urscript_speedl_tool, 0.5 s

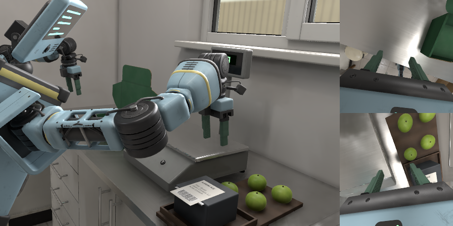R 147 291 870, 12 99 2, 50 -4 -87, 69. L -429 294 1456, 12 99 12, 69 0 -73, 69. Base. Camera 464, 1 25 97, 100 -5 0

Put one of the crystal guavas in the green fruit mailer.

speedl(in_tool([0.002, 0.124, 0.118, -0.01, -0.01, 0.04]), a=5) # right
rq_move(95) # right
speedl(in_tool([0.000, 0.000, 0.000, 0.00, 0.00, 0.00]), a=5) # left
rq_move(95) # left
set_base([0.000, 0.000, 0.000])
